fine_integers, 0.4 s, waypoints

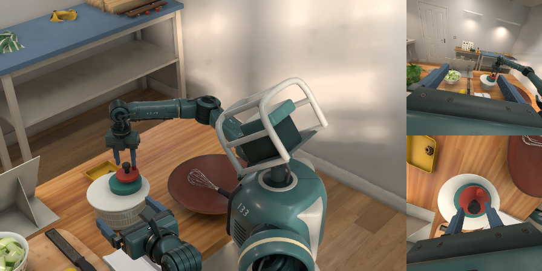R 520 -428 214, 1 0 -100, -99 12 -1, 46. L 378 253 568, 62 -78 -7, -78 -62 -4, 110. Base. Camera 155 1146 1345, 5 -84 -55, -100 -2 -5
51970,-42806,21433,-20745,23502,-144,4613,37829,25322,56829,17476,-8871,16648,11000,0,0,0

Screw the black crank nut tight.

50948,-47966,26777,-20533,23213,-2365,5876,37812,25349,56806,17473,-8871,16655,11000,-17,-5,-3
